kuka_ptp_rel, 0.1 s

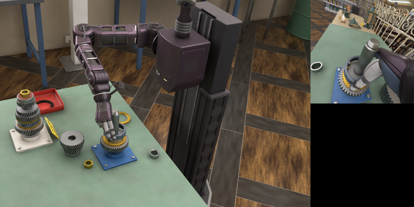R joints 91 24 -103 112 79 -34 42, 392 120 125, -29 23 -93, 54 84 5, 81, tips 12 -8 104, 20 86 105, 5 84 105, -8 36 47, -19 35 43. Torso joints 589. Base. Camera 846 1045 992, -46 -68 -58, -86 50 10

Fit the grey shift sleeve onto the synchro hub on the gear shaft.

PTP_REL {A1 -0.41, A2 -0.04, A3 -0.16, A4 -0.17, A5 -0.44, A6 0.18, A7 -0.01}
GRIP(66.0)
